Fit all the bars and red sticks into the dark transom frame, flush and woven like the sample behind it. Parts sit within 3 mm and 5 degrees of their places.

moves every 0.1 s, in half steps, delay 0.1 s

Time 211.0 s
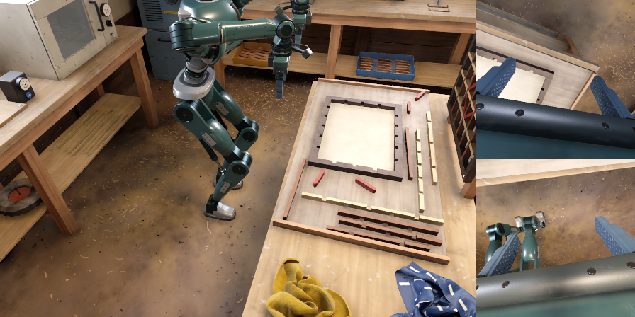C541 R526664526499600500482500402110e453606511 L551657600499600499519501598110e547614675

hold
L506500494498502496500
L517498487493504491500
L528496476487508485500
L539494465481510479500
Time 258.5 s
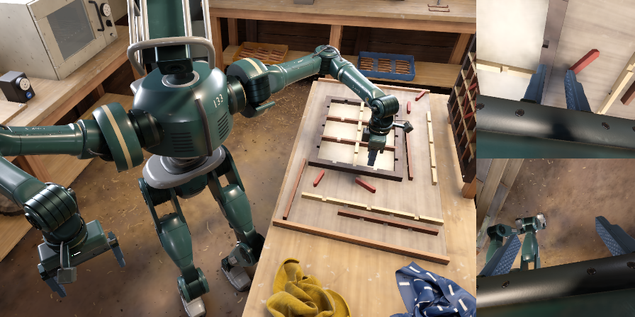C541 R415664349500600501415500447110e355606392 L599707469500600499469499405028e570645539

L473512392
L475514392
L477516402e530476410
L482516419
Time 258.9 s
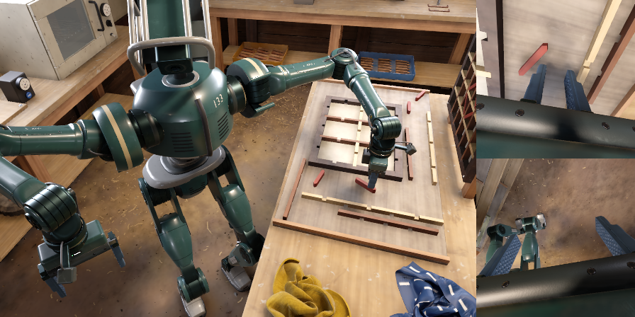C541 R415664349500600501415500447110e355606392 L593710447500600499469499405028e578640519

L486516439
L491520461
L496516478
hold
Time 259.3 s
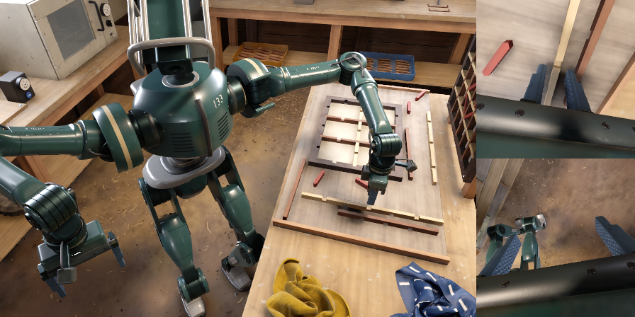C541 R415664349500600501415500447110e355606392 L591713437500600499469499405028e580639509

hold
hold
L500500500
L500502500
L500512500
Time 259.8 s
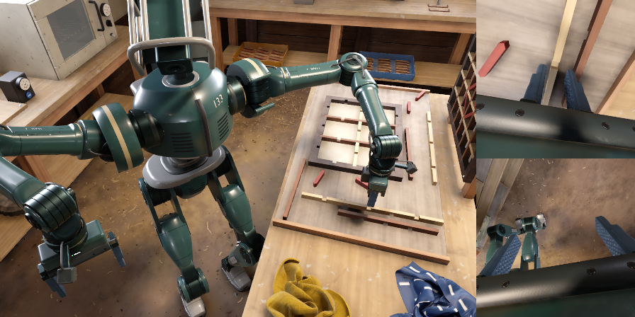C541 R415664349500600501415500447110e355606392 L591713437500600499469499405028e580639509

L500524500
L500536500
L500540500
L500534500
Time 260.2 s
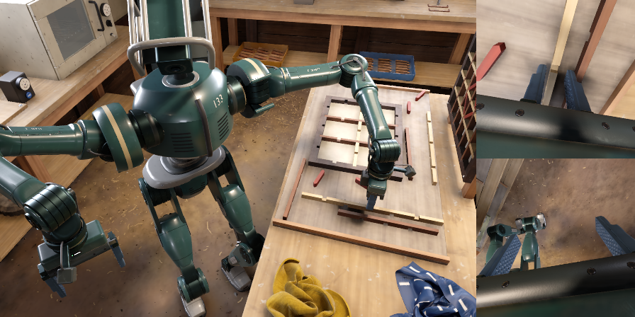C541 R415664349500600501415500447110e355606392 L591719437500600499469499405028e581640508

L500524500
L500512500
hold
hold
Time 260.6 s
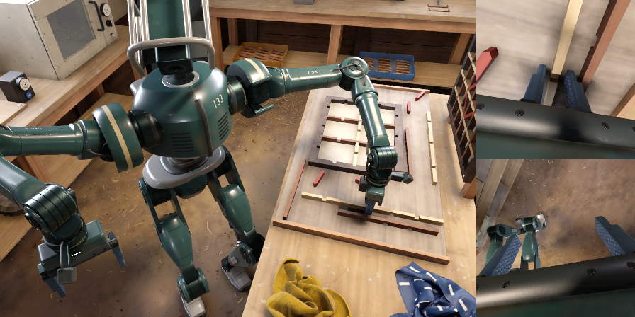C541 R415664349500600501415500447110e355606392 L591724437500600499469499405028e581641507

L500500500502500500472
hold
hold
hold
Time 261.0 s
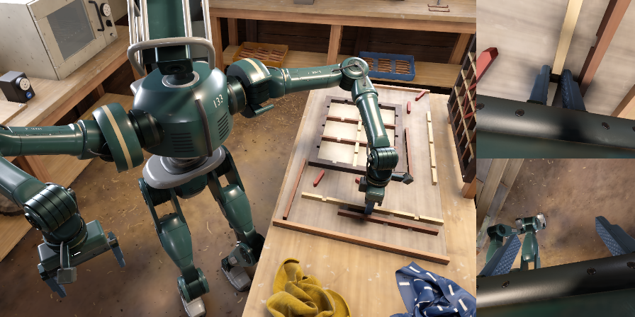C541 R415664349500600501415500447110e355606392 L591724437500600500469500405014e581641506

hold
hold
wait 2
L500482500
L500464502
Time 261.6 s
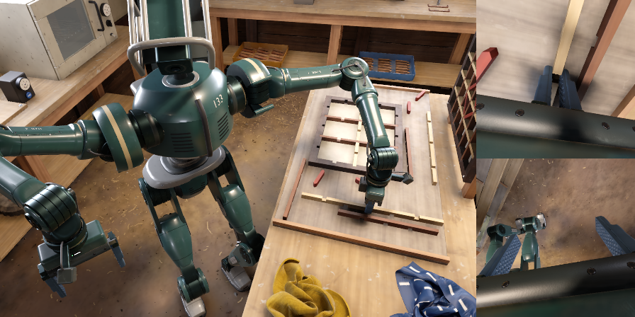C541 R415664349500600501415500447110e355606392 L591722437500600500469500405011e581641507

L502452506
L505454516
L512464531500494500500
L517476543500484500500
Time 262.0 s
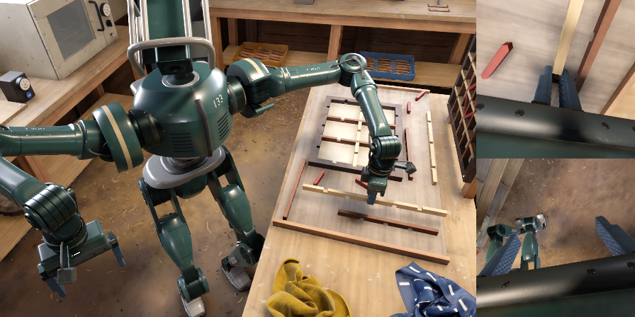C541 R415664349500600501415500447110e355606392 L592713440500600499471499404011e580640513

L522484562500474500500
L527484574500466500500
L529486580500462502500
L529486578500462502500
